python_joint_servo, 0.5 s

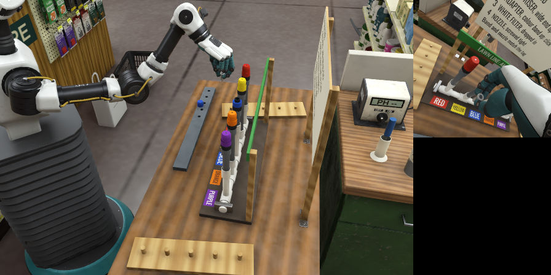R joints 82 8 65 -24 -109 28, 633 -380 281, 2 -2 -100, 64 -77 3, 7, tips 15 36 125, 24 58 125, 7 57 125, -10 41 61, -22 40 55. Torso joints 267. Base. Camera 89 -1279 906, 35 67 -65, 87 -49 -3
arm.servo_j([1.423, 0.142, 1.136, -0.425, -1.901, 0.489])
arm.gripper.move(0.007)
arm.move_thumb(0.015, 0.036, 0.125)
arm.move_index(0.024, 0.058, 0.125)
arm.move_middle(0.007, 0.057, 0.125)
arm.move_ring(-0.010, 0.041, 0.061)
arm.move_little(-0.022, 0.040, 0.055)
torso.move(0.267)
base.move(0.000, 0.000, 0.000)

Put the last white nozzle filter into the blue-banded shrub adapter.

arm.servo_j([1.586, 0.363, 0.993, -0.247, -1.861, 0.287])
arm.gripper.move(0.000)
arm.move_thumb(0.016, 0.040, 0.123)
arm.move_index(0.023, 0.056, 0.125)
arm.move_middle(0.006, 0.055, 0.124)
